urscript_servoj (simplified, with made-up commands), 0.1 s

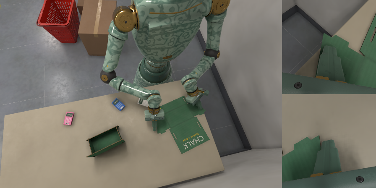R joints 37 33 -58 101 26 -85 -86, 549 -194 16, 70 -12 -70, -17 -99 0, 0. L joints 29 12 -55 99 21 -119 -61, 493 125 18, 62 35 -70, 50 -87 0, 0. Torso joints 347. Base. Camera 668 -327 1010, -34 10 -94, 25 97 1
right: servoj([0.6476, 0.5695, -1.0087, 1.7601, 0.4453, -1.4854, -1.4933])
right: rq_move(255)
left: servoj([0.5144, 0.2173, -0.9537, 1.7356, 0.3600, -2.0705, -1.0611])
left: rq_move(255)
set_torso([0.347])
set_base([0.000, 0.000, 0.0000])

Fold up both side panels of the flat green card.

right: servoj([0.6468, 0.5743, -1.0042, 1.7606, 0.4560, -1.4797, -1.4924])
left: servoj([0.5046, 0.2366, -0.9335, 1.7673, 0.3822, -2.0804, -1.0736])
set_base([0.000, 0.000, 0.0003])
